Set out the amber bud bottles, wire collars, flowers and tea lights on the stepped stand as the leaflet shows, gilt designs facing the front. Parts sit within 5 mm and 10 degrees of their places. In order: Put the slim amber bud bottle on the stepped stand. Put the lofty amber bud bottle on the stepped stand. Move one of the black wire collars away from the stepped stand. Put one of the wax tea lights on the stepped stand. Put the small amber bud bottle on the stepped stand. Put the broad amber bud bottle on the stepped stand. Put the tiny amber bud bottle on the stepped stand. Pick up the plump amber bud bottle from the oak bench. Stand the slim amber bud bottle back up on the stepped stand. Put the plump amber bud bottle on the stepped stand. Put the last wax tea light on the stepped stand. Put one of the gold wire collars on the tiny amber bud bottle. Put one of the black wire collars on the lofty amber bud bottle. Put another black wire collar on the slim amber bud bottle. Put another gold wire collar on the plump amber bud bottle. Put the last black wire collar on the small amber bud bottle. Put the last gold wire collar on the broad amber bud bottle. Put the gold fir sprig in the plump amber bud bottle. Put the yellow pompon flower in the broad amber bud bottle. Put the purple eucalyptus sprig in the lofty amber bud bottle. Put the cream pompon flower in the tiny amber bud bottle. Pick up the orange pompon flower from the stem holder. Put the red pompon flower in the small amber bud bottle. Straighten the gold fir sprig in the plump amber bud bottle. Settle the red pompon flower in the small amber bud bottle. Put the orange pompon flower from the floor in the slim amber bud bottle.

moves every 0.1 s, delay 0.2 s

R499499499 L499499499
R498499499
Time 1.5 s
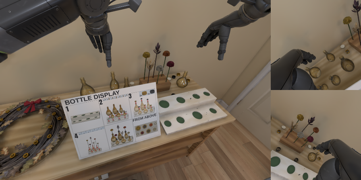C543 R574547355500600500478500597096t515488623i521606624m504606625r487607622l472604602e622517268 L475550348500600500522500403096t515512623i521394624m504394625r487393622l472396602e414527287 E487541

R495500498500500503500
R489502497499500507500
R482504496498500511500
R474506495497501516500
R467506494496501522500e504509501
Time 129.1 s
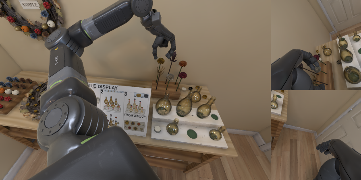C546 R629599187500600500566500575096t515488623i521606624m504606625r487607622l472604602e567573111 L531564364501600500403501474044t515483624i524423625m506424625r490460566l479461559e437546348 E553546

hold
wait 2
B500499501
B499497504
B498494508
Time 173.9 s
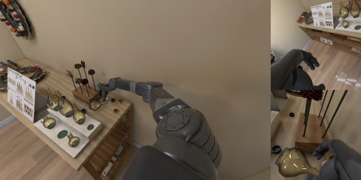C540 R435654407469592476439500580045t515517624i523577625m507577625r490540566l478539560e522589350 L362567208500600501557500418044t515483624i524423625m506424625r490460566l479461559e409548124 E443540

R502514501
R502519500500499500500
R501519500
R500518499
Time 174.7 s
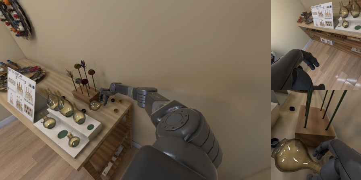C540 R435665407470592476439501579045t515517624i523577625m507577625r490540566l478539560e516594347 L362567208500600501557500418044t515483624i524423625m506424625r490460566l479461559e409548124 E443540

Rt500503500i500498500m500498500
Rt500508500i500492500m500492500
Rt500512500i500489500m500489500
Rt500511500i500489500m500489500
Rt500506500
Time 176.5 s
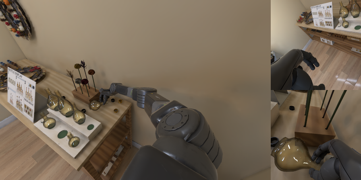C540 R435665407470592476439501579017t515531623i523563625m506564624r490540558l479540553e515594347 L362567208500600501557500418044t515483624i524423625m506424625r490460566l479461559e409548124 E443540

R503480501505500494500t503533485l500501499
R501480500505500494500r500501499
R500482499504500494500t503532486r499501499
R498482498504500494500t503530487i498487495
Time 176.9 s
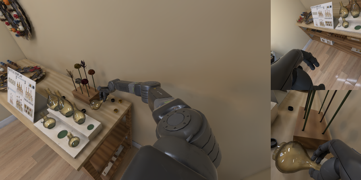C540 R436658408477596482439500579016t515532623i523562624m506564624r490541557l478541552e520588350 L362567208500600501557500418044t515483624i524423625m506424625r490460566l479461559e409548124 E443540

R497483497504500494500
R497484496504500494500t502526488i499489496r500501500
R498487497503500496500t502525490i499490497m500484493
R499493498502500498500t501522491i500493498
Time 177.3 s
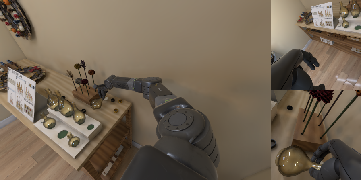C540 R436652408485598488439500579014t515533623i522561624m505564625r490542556l478542551e521583352 L362567208500600501557500418044t515483624i524423625m506424625r490460566l479461559e409548124 E443540

Rt500520491
Rt499513495i500498499m500488494r500501499l500500499
Rt498510497i500499500m500489495
Rt498509497i500501500
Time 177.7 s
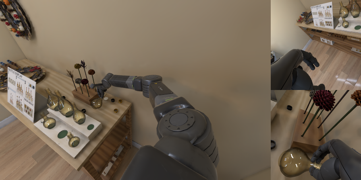C540 R435649407489599492439500579011t516535623i523559624m505564625r490543556l478542551e521582353 L362567208500600501557500418044t515483624i524423625m506424625r490460566l479461559e409548124 E443540

hold
R500498499t499514496i500498500m500487495
R500496498501500499500t499517495i500496500m500486495
R499494497502500498500t500520493i499494499m500485494
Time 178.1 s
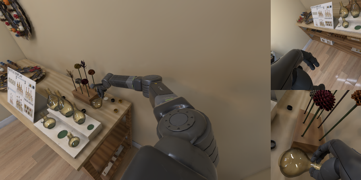C540 R435649407489599491439500579013t515533623i523559623m506564625r490544555l478542550e521582353 L362567208500600501557500418044t515483624i524423625m506424625r490460566l479461559e409548124 E443540

R498493496502500497500t500519493i499496499
R497492496503500497500t499516495m500488495
R496491494503500497500t498512496i500499500m500489496
R495490492503500496500t498510497m500491496
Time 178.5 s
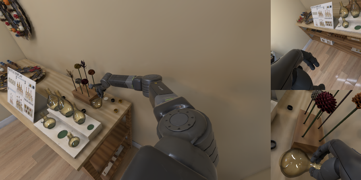C540 R435647406491599493439500579011t515534624i523558624m506563625r490544555l478542550e521581353 L362567208500600501557500418044t515483624i524423625m506424625r490460566l479461559e409548124 E443540

R494491491503500496500t498508498i501502501m499491497
R492492490503500497500t498506498i500499500m499492497
R493494491502500497500t498505499i500501500
R493495492t498503499m500494498r500499501l501500501
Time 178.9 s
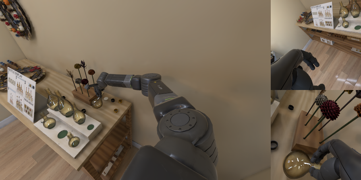C540 R433644404497600497439500579011t515534624i523557624m507563625r490544555l478542550e520580353 L362567208500600501557500418044t515483624i524423625m506424625r490460566l479461559e409548124 E443540

R495497493501500499500t499502499i500502500m500496498r500499502
R497498494t500502499m500497499r500499503l501499503
R498498496t501502499i501502500r500499503l501499503
R499499498t501505499i501500500m500497499r500499503
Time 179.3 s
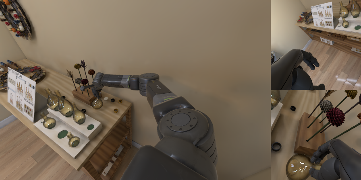C540 R430643401499600500439500579013t514532624i523558624m507562625r490543556l478542551e518580353 L362567208500600501557500418044t515483624i524423625m506424625r490460566l479461559e409548124 E443540

Rt501509498i500498500m499495498r500500501
R501499499t501513496i499495499m499493497r500500499l500501499
Ri499496499m499492497r500501497l500501498
Rt501507498m500496499
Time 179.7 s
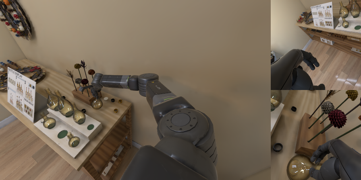C540 R429643400500600500439500579012t515533624i524559624m507562625r490542560l479540554e517580353 L362567208500600501557500418044t515483624i524423625m506424625r490460566l479461559e409548124 E443540

Rt500490504i501506502m501505503r500499504l500499504
Ri501506502
Rt499490503
R502500500m500502500r500500502
